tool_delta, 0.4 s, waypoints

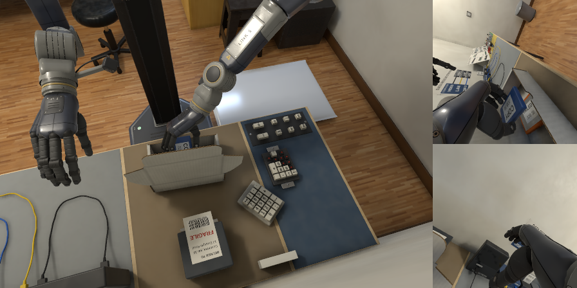R -265 481 209, 10 82 -57, 15 -57 -80, 92, tips 15 -7 124, 21 100 125, 4 100 125, -12 101 122, -27 99 105. L -85 674 334, 6 84 -54, 98 6 20, 49, tips 15 -15 124, 21 -80 126, 4 -77 126, -12 -71 122, -27 -73 109. Base. Camera 768, 1 88 47, 100 -2 0

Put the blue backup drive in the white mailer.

R500500500500500500501t500499500i500501500m500500500r499501500l500502500 L500501511500500500486t502477496i499517497m500507498l500500500 B500500500
